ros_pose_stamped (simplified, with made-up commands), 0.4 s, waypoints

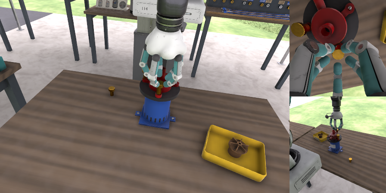R 599 86 207, -11 -1 -99, 95 28 -11, 32, tips 0 -23 147, 22 -7 147, 14 20 147, -14 19 147, -23 -8 147. Base. Camera 1047 107 475, -79 -11 -60, -19 98 7
pose: {position: {x: 0.5987, y: 0.0865, z: 0.2068}, orientation: {x: -0.600, y: -0.798, z: 0.037, w: 0.043}}
gripper: {position: 0.0316}
thumb: {thumb_x: 0.0000, thumb_y: -0.0235, thumb_z: 0.1465}
index: {index_x: 0.0223, index_y: -0.0073, index_z: 0.1467}
middle: {middle_x: 0.0139, middle_y: 0.0195, middle_z: 0.1467}
ring: {ring_x: -0.0141, ring_y: 0.0194, ring_z: 0.1465}
little: {little_x: -0.0232, little_y: -0.0077, little_z: 0.1471}
base: {forward: 0.0000, left: 0.0000, turn_left: 0.000}

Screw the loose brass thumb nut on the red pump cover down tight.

pose: {position: {x: 0.5995, y: 0.0861, z: 0.2068}, orientation: {x: -0.216, y: -0.975, z: 0.017, w: 0.055}}
gripper: {position: 0.0317}
thumb: {thumb_x: 0.0000, thumb_y: -0.0237, thumb_z: 0.1466}
index: {index_x: 0.0227, index_y: -0.0073, index_z: 0.1469}
middle: {middle_x: 0.0139, middle_y: 0.0200, middle_z: 0.1469}
ring: {ring_x: -0.0143, ring_y: 0.0194, ring_z: 0.1465}
little: {little_x: -0.0231, little_y: -0.0075, little_z: 0.1472}
base: {forward: -0.0001, left: -0.0001, turn_left: 0.000}
